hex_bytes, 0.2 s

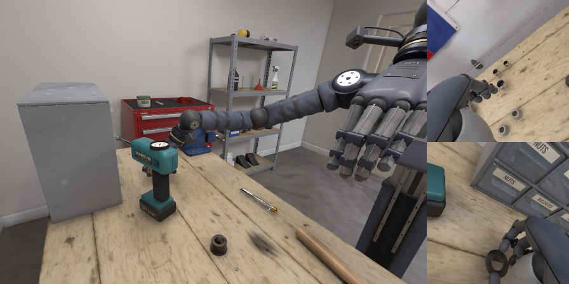R -163 371 598, 0 100 0, -95 0 -32, 19, tips 17 23 107, 17 69 108, 6 44 68, -10 40 60, -21 40 55. L 219 109 261, 0 100 0, 83 0 55, 96, tips 15 12 123, 21 -106 124, 4 -106 125, -13 -107 122, -28 -104 102. Camera 387, 2 36 93, 100 -6 0

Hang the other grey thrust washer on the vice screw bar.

8027FB754800800800F568008008008008008008008007E680180C7F77FF8077F3800800800800800800000800800800800800800800800800800800800800800800
